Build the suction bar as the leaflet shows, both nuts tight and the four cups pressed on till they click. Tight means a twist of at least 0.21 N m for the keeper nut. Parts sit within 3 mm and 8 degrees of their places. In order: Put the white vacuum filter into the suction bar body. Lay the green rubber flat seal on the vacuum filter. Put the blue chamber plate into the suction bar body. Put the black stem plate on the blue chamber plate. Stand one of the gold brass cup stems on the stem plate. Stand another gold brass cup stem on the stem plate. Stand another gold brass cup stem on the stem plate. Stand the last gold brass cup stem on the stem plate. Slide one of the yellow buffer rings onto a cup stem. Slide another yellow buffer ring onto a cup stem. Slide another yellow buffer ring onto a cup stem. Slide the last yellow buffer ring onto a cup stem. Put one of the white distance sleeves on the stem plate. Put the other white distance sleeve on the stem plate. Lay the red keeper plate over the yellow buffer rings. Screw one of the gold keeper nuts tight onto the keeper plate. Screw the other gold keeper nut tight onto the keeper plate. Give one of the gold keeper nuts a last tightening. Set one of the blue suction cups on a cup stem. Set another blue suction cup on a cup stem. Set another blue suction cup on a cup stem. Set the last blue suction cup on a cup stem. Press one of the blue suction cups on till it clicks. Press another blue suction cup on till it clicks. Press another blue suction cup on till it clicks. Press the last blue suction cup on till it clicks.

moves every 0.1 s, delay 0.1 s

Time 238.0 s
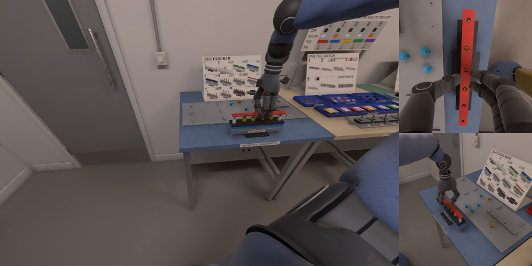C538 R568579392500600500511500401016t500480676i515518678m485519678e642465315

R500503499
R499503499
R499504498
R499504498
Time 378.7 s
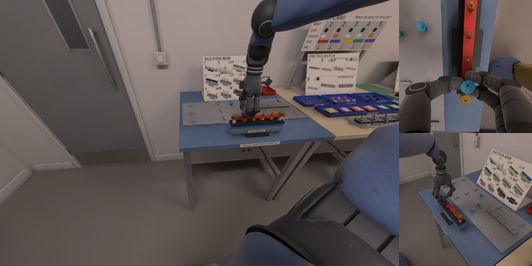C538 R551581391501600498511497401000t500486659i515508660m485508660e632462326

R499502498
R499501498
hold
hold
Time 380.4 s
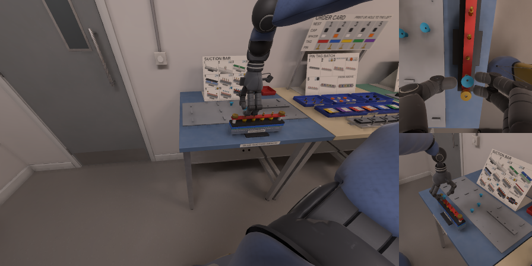C538 R551576392501600498511498401032t500472659i515526660m485526660e631460324

R499495533
R500504542501500500500
R500509546
R500513547
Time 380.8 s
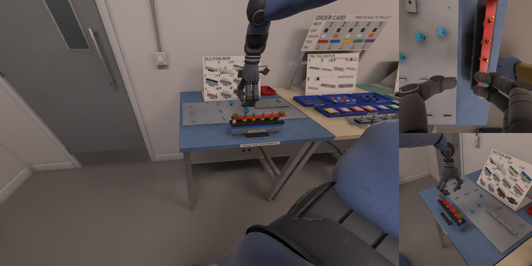C538 R551574406501600497511497401032t500472659i515526660m485526660e624458329

R500516546
R500519546502500500500
R500519546
R499518547
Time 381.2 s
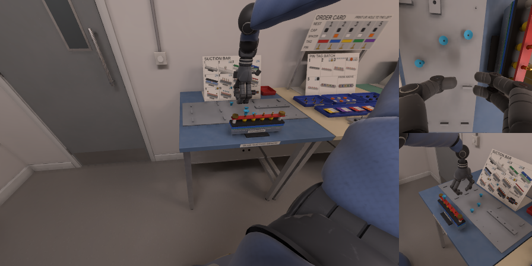C539 R551581427501600497511497401032t500472659i515526660m485526660e614460342

R499518546503500501500e489526535
R499518545e492530534
R501518543e485524531
R499515536
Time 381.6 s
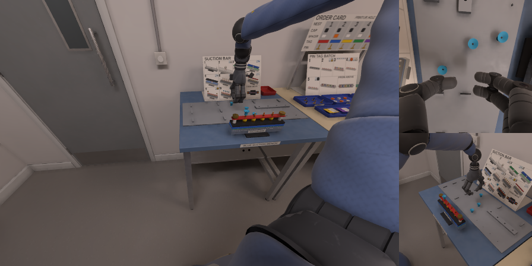C539 R551590447500600498511498401032t500472659i515526660m485526660e606468356

R498512528
R499510517
R500509508
hold
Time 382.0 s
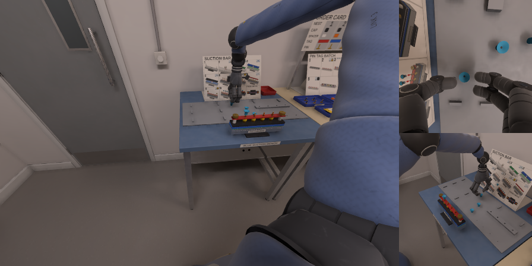C539 R551596460500600499511499401032t500472659i515526660m485526660e599473364

R500500500
R499498499
hold
hold
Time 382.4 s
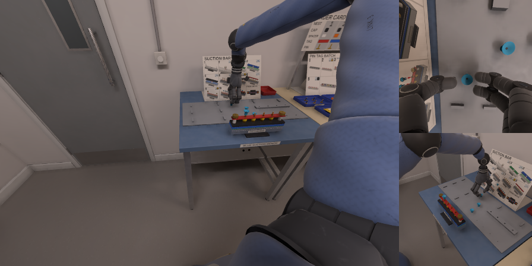C539 R551598461500600500511500401032t500472659i515526660m485526660e599474365

hold
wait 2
R500500498
R500504498
R500509498
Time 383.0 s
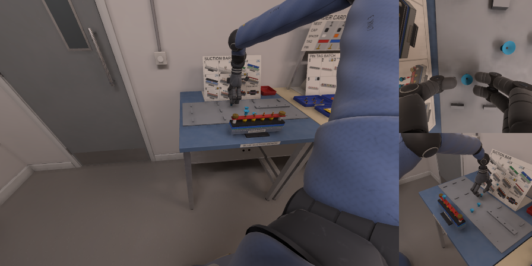C539 R551599461500600500511500401032t500472659i515526660m485526660e599474365

R499512498t500506500i500496500m500496500
R499511498t500507500i500495500m500495500
R500507499i500495500m500495500
R500502499t500503500i500495500m500495500
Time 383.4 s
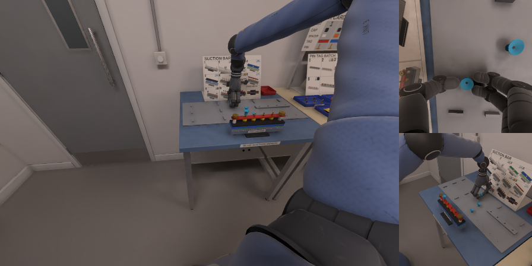C539 R550604461500600500511500401023t500477659i515523660m485523660e599476367

Rt500502500i500495500m500495500
Rt500502500i500495500m500495500
Rt500503500i500495500m500495500
Rt500504500i500495500m500495500
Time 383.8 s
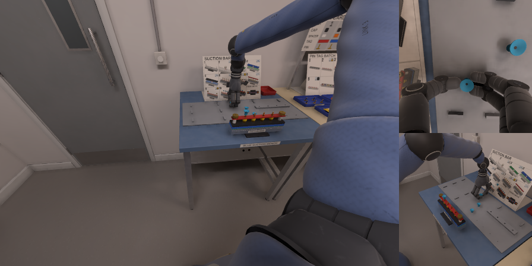C539 R551605461500600500511500401014t500480659i515517660m485517660e600477367

Rt500504500i500495500m500495500
Rt500504500i500495500m500495500
Rt500504499i500495500m500495500
Rt500504499i500495500m500495500
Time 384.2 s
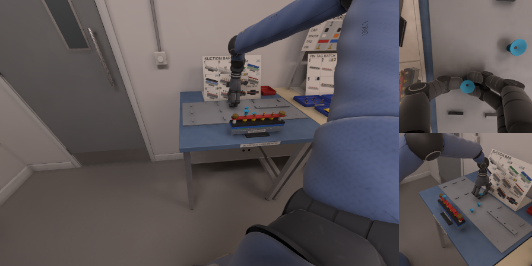C539 R551605461500600500511500401004t500485659i515511660m485511660e600477367

Rt500500499i500499500m500499500
Rt500500499i500500499m500500499
hold
Rt500502499i500499499m500499499
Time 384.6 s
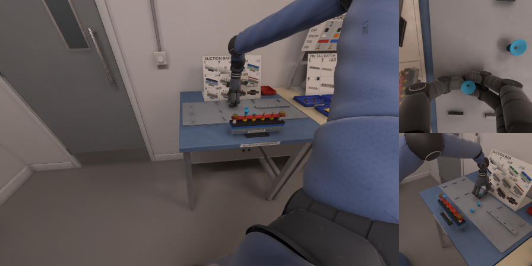C539 R551605461500600500511500401001t500486658i515509660m485509660e600477367

Rt500502500
hold
R500494498
R500489497
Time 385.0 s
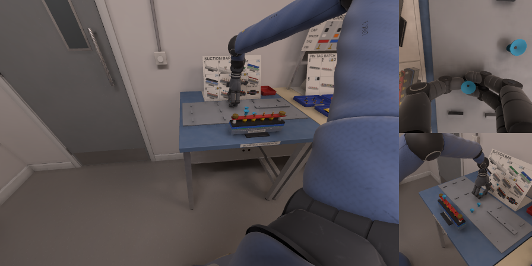C539 R551604461500600500511500401000t500487658i515509660m485509660e600477367

R500483492
R502480484
R504479472
R506479462
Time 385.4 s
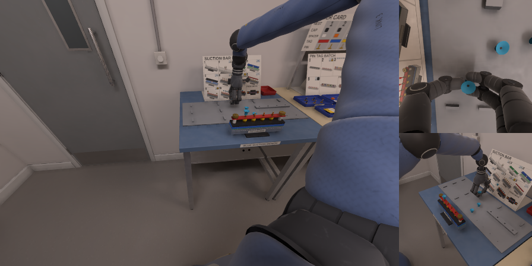C539 R552598456500600500511500401000t500487658i515509660m485509660e602474363

R507478455e530493474
R508478452e532494472
R508477450e530494471
R507477451
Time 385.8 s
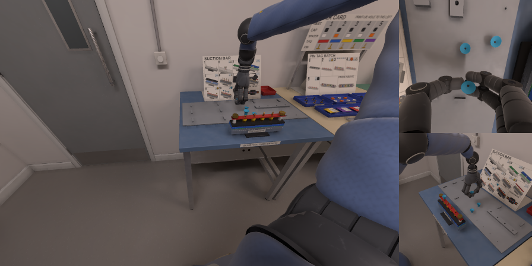C539 R555589437500600501511501401000t500487658i515509660m485509660e615469351

R507477451
R507478451
R507477451
R507478451
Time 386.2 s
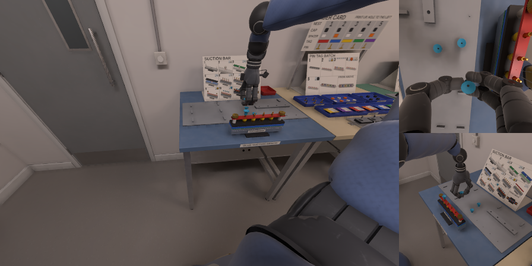C539 R558579417500600501511502401000t500487658i515509660m485509660e628467336

R508482453e514486464
R507487456e510486465
R504496464e512497477
R503507475
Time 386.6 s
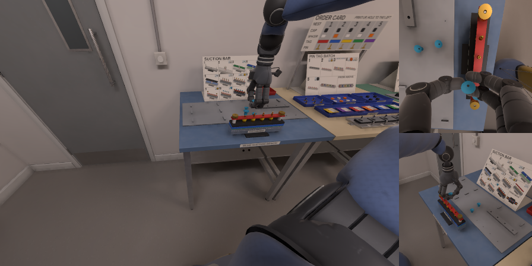C538 R561573398500600501511501401000t500487658i515509660m485509660e637462320

R503512487
R501511494
R499505497
hold
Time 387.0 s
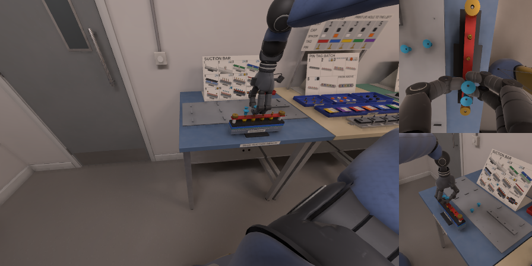C538 R562578393500600500511500401000t500487658i515509660m485509660e640465318

hold
hold
hold
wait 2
R500500499
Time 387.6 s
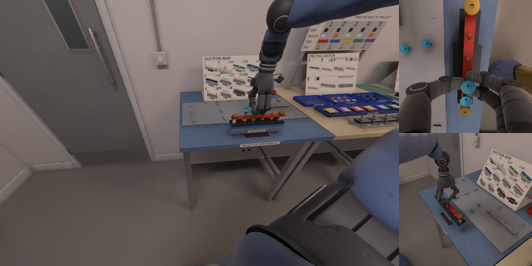C538 R562578393500600500511500401000t500487658i515509660m485509660e640465318

R500502499498500500500
R500504499
R499504499499500499500
R499503498
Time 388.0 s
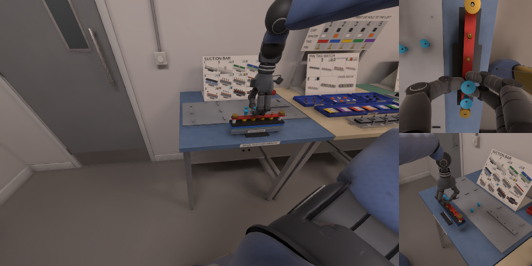C538 R562580393501600498511498401000t500487658i515509660m485509660e639465320

R499501498
R500501498
hold
R500501499
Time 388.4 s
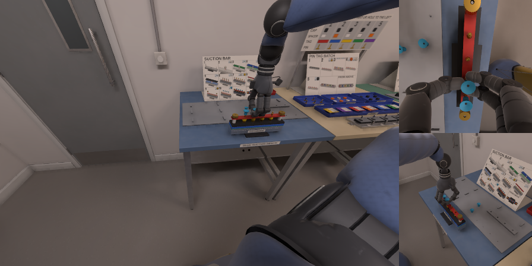C538 R563581393501600498511498401000t500487658i515509660m485509660e639465321

R499501499
R499501499
hold
hold
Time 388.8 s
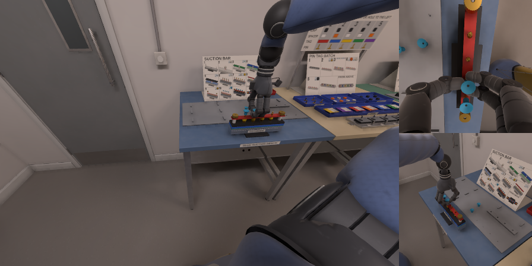C538 R562582393501600498511498401000t500487658i515509660m485509660e639466321

hold
Rt500500499
Rt500495501i500506501m500506501
Rt500488501i500513501m500513501
Rt500486501i500516500m500516500
Rt500490501i500512500m500512500
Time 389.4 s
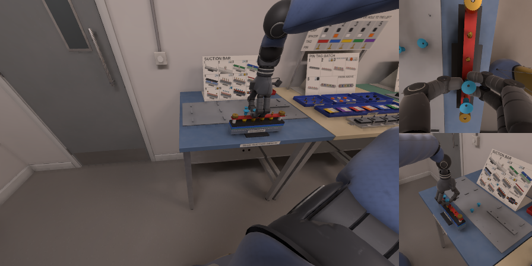C538 R562582393501600498511498401010t500482659i515515660m485514660e639466321

Rt500495500
R500497499
R500496498t500500499
R499491498
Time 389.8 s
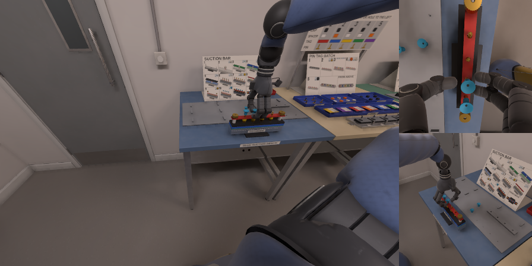C538 R563582393501600498511498401032t500472659i515526660m485526660e639466321

R499485499
R501479502
R504478507500501500500
R508485517500503500500
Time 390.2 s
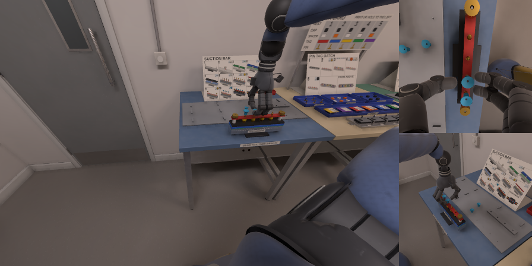C538 R563576393501600498511498401032t500472658i515526660m485526660e638463319

R512493528500505500500
R516501535501505500500
R517507536502506500500
R516518533502506500500
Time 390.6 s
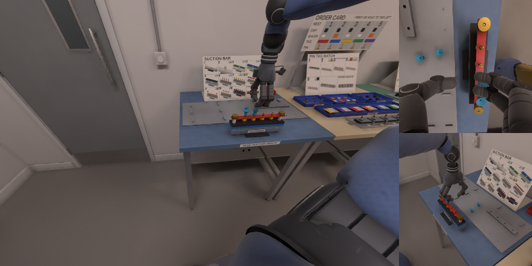C538 R568573405500600498505498400032t500472658i515526660m485526660e635462322

R514529530502505500500
R513535527502505500500
R512535525502505500500
R510531520502504499500
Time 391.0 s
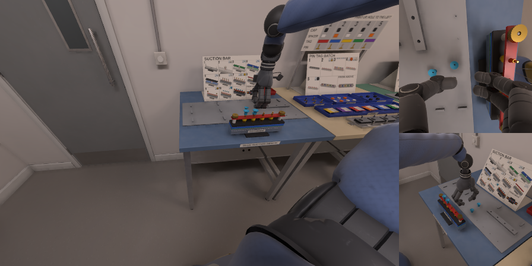C538 R574584419500600499497499400032t500472658i515526660m485526660e635468331

R507525514501503499500
R503518507501502500500
R501512503
R501505500
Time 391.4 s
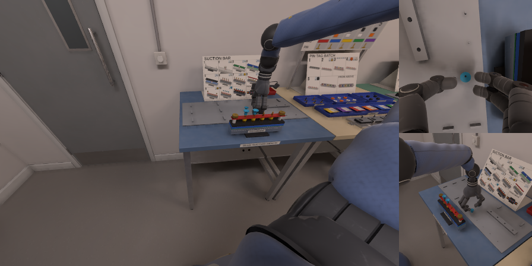C539 R577596426500600499492499400032t500472658i515526660m485526660e634474338

hold
hold
hold
hold
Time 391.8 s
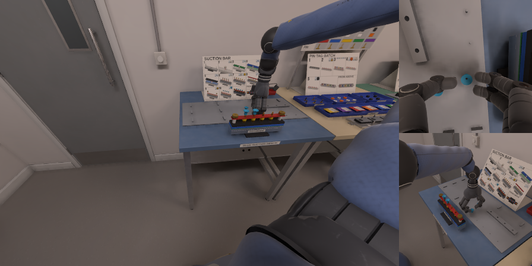C539 R578598427500600500492500400032t500472658i515526660m485526660e635475338

hold
R499501499
R498504499
R499508498
R500512498t500504500i500496500m500495500
R500511499501501500500t500505500i500495500
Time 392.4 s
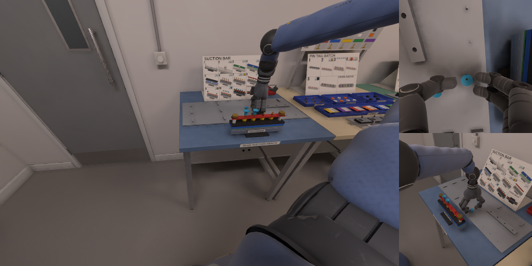C539 R577600426500600500492500400032t500472658i515526660m485526660e635476339

R500507499t500505500i500495500m500495500
R499502499i500495500m500495500
Rt500502500i500495500m500495500
Rt500503500i500495500m500495500
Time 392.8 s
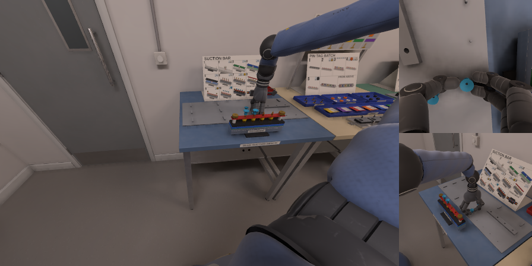C539 R577604426500600500491500400021t500478659i515521660m485521660e636478340

Rt500503500i500495500m500495500
Rt500504500i500495500m500495500
Rt500504500i500495500m500495500
Rt500504500i500495500m500495500
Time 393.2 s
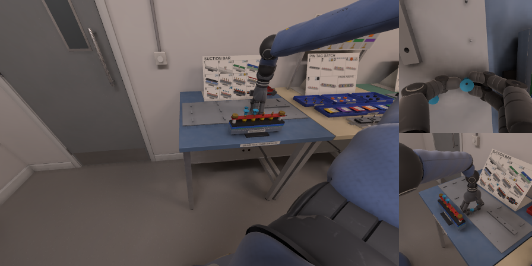C539 R577604427500600501491501400011t500481659i515515660m485514660e636478340

Rt500504500i500495500m500495500
Rt500504500i500495500m500495500
Rt500500499i500499500m500499500
Rt500500499i500500499m500499499
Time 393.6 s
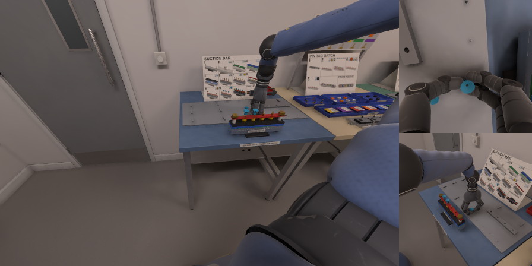C539 R577604427500600501491501400002t500485659i515509661m485509661e636478340

hold
Rt500502500i500499500m500498499
hold
R500498498i500499500
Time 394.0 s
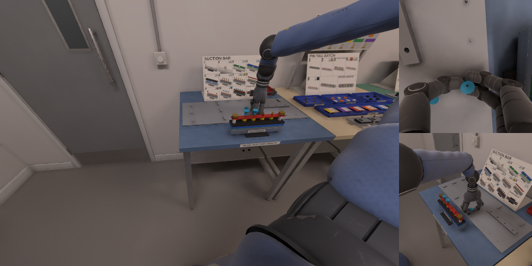C539 R577604427500600501491501400001t500485658i515509660m485509660e636478340

R500494498
R500489498500499500500i500499499
R499482495
R498477490500499500500
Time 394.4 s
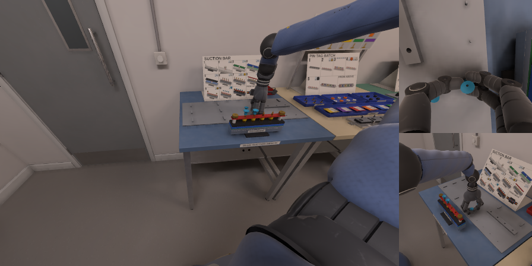C539 R577602426500600501491501400001t500486659i515509660m485509660e636477339

R497469483500497500500
R497464476500495500500
R496461470499495500500
R495461467499494500500
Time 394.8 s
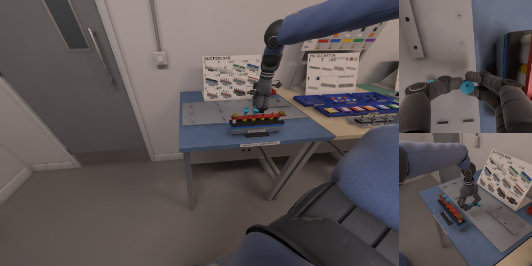C539 R577590420500600501496501400001t500486659i515508660m485509660e638472331

R495467463499494499500
R495476460499493499500
R495487461499494500500
R495495467499495500500
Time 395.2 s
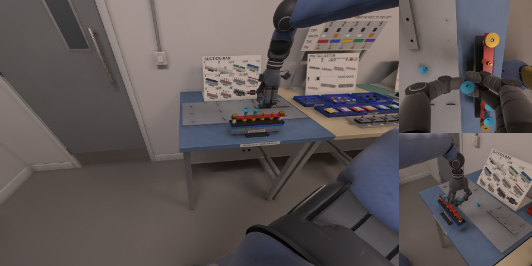C538 R575577405500600501505501400000t500486659i515508660m485509660e641466318

R496502477499496500500
R497505486499497500500
R499504492
hold
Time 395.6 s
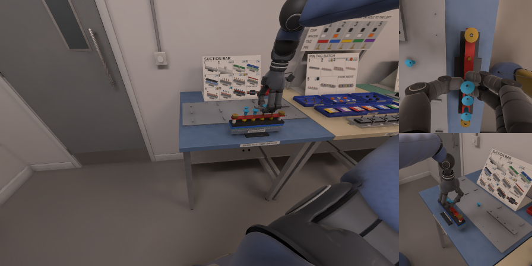C538 R574577395500600501511501401000t500486659i515508660m485509660e645467313

hold
hold
R499499499
hold
hold
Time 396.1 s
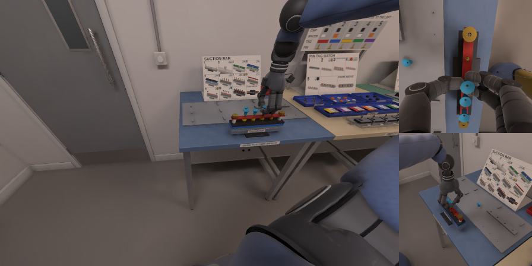C538 R574578394500600500511500401000t500486659i515508660m485509660e645467313

hold
R500499499
R500501499
R499503498
R499504498
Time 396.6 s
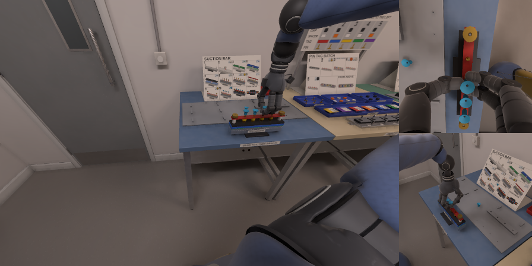C538 R574579394500600500511500401000t500486659i515508660m485509660e645467313

R499503499
R499502499
hold
R500500498
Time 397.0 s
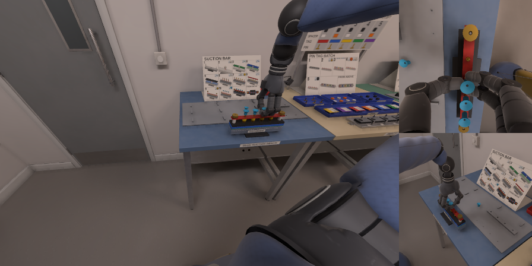C538 R574581394500600500511500401000t500486659i515508660m485509660e646468314

R500501498
R499502499
R499501499
hold
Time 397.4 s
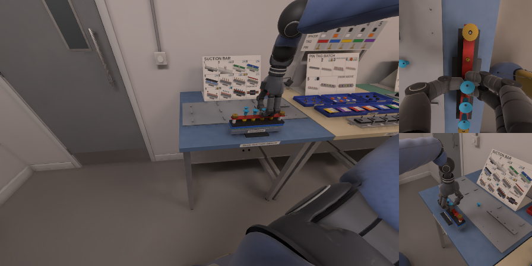C538 R574582394500600500511500401000t500486659i515508660m485509660e646469314

hold
hold
hold
hold
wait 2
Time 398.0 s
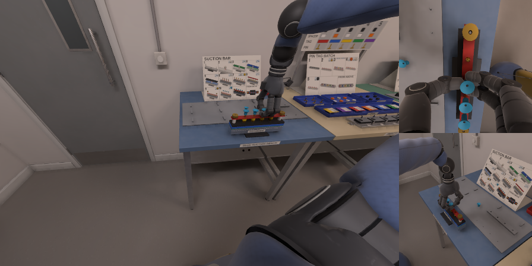C538 R574582394500600500511500401000t500486659i515508660m485509660e646469314

Rt500501499
Rt500497500i500505501m500504500
Rt500490502i500513501m500512500
Rt500487501i500513499m500513499
R500498499i500513500m500514500
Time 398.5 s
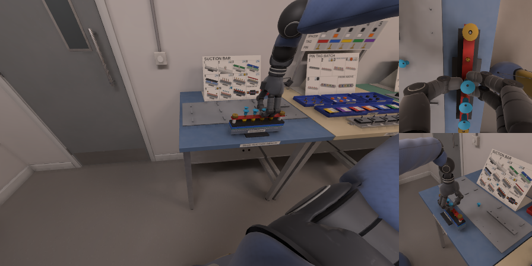C538 R574582394500600500511500401008t500482659i515513660m485513660e646469314

R500497499
Rt500498499
R499496498
R499490498i500501500
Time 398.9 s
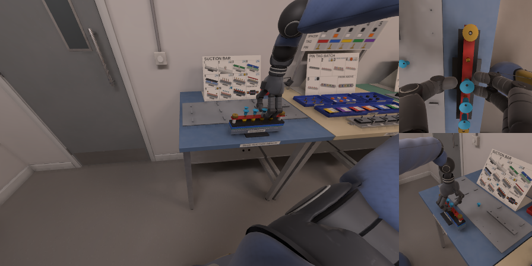C538 R574581394500600500511500401031t500472659i515525660m485526660e646469314

R499483500
R499478505
R499479513
R498486526
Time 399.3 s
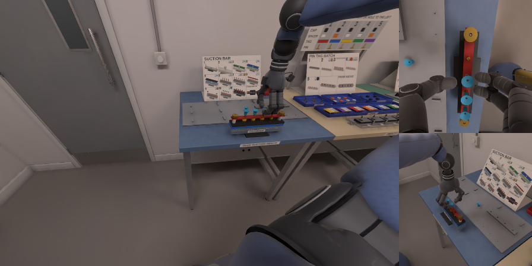C538 R573576395500600501511501401032t500472659i515526660m485527660e644466313

R498496538
R498508544
R497516547
R497523546
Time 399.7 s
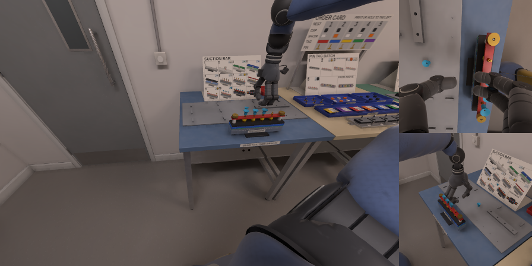C538 R573574410500600500511499401032t500472659i515526660m485527660e636463322

R497527544
R497529543
R498528542
R498525536
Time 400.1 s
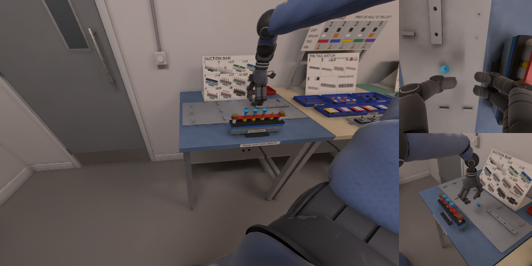C539 R571587433500600499511499401032t500472659i515526660m485527660e623468343

R498522528
R499516516
R500511508
R500505502
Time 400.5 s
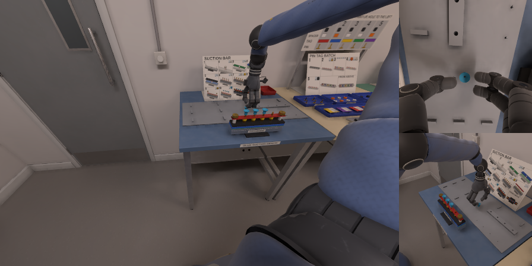C539 R571596443500600499511499401032t500472659i515526660m485527660e619471349

hold
hold
hold
hold
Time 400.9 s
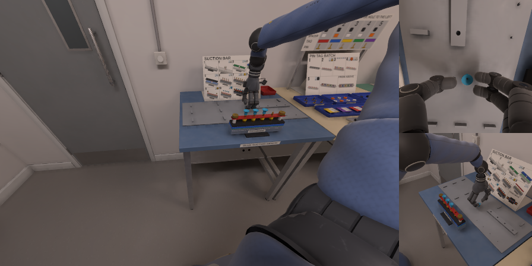C539 R571598444500600500511500401032t500472659i515526660m485527660e620472350

hold
R499501498
R498504497
R498509497
R499512498t500505500i500495500m500496500
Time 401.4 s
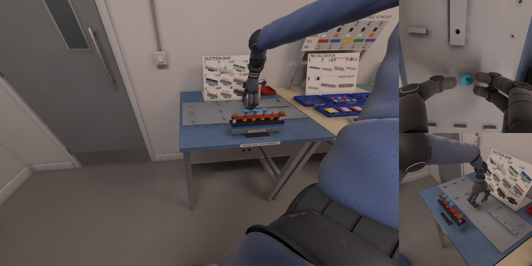C539 R570600444500600500511500401032t500472659i515526660m485527660e620473350

R500511499t500506500m500495500
R500507499i500495500m500495500
R500502498t500503500i500495500m500495500
Rt500502500i500495500m500495500
